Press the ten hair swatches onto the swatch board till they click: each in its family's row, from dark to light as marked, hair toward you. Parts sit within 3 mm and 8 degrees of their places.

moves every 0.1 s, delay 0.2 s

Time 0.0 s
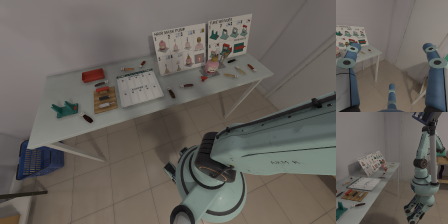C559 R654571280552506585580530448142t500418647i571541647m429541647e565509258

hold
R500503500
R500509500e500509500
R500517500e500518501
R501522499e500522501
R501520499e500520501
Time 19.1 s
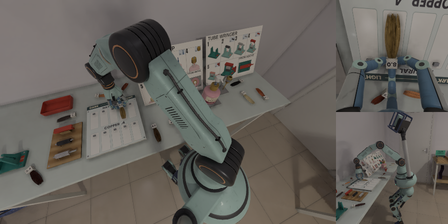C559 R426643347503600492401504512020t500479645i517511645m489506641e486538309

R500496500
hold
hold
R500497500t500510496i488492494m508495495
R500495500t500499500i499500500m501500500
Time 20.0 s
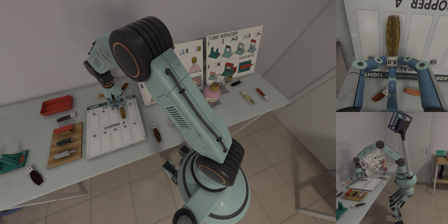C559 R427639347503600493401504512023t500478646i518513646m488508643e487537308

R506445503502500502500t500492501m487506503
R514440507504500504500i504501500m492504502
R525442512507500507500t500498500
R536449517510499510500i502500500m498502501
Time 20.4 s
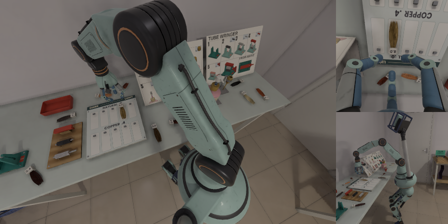C559 R428618348500600495401501512047t500468647i527517646m474515646e493529304

R546456521512499510500
R551464522514500509500m499501500
R555471523515500508500m499500500
R557478523514500506500
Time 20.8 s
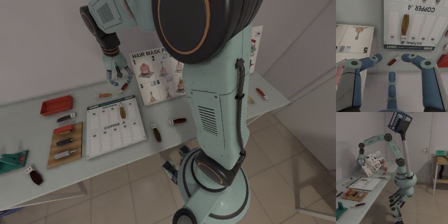C559 R445597356486598511402485510051t500466646i529517646m471517647e512515294

R559483522514500504500
R561488521513501501500
R563492521512501498500
R563496519510501496500
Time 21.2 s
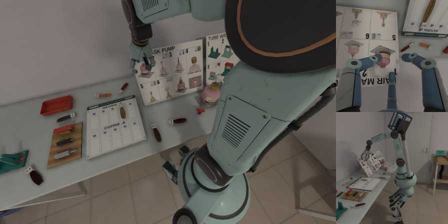C559 R470588367477592531404474505052t500466646i529517646m471517646e529507279

R565499518508501494500
R565500517505502493500
R565501515503502492500
R566501513503502491500
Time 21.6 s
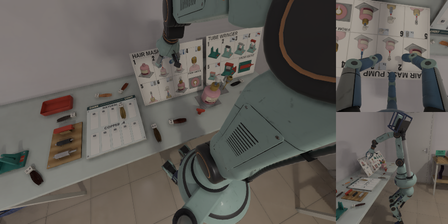C559 R498586376482588544402478503052t500466646i529517646m471517646e534506269

R567501512502502491500
R567500510501502491500
R566501508500502490500
R566502506500502490500
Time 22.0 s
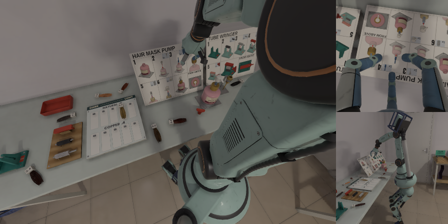C559 R528586381492588548401489504052t500466646i529517646m471517646e531506268

R567504504498502491500
R568506503496502491500
R567510501494502492500
R567512500492502493500
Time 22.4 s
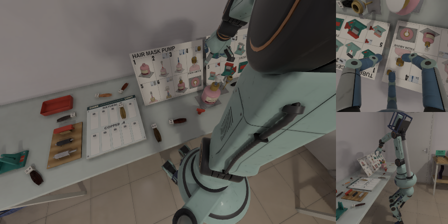C559 R557586383505588547400502506052t500466646i529517646m471517646e530506273

R565516498490501495500
R566520496488501497500
R565524495487501499500
R562528494486500501500
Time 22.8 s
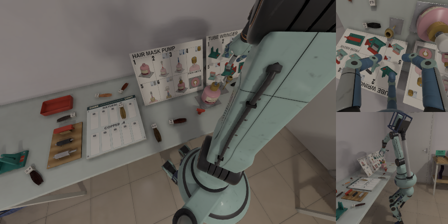C559 R586592383512593535401511506052t500466646i529517646m471517646e536508286

R558533493486500503500
R555538493486500504500
R550545492487500506500
R543550492489500506500
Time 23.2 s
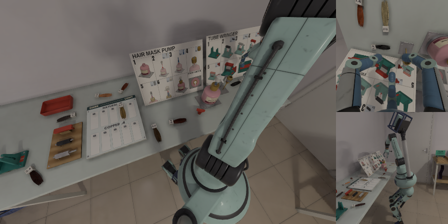C559 R612605379509598516400509504052t500466646i529517646m471517647e552514303

R530551495492500505500
R517547497496500503500
R507535498498500501500
R501521499
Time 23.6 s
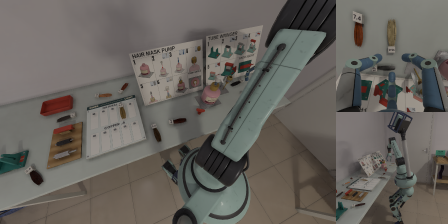C559 R628626376500600500400500503052t500466646i529517646m471517647e571528318

R499510500
hold
R500500500
hold
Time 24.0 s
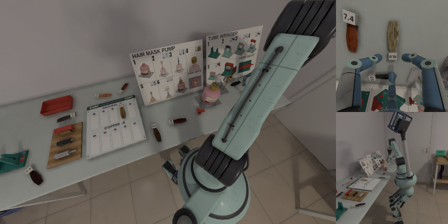C559 R629635376500600499400500503052t500466646i529517646m471517646e575532321

R500501500
R499506501
R498512503
R497518503
R497521502
R499518501
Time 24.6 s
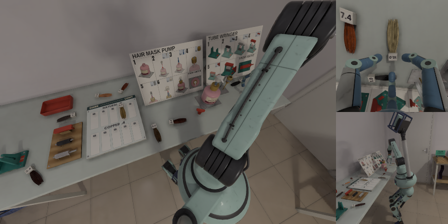C559 R629637376500600499400500503052t500466646i529517646m471517647e576533322

R500512500
R500505500
hold
R500500500
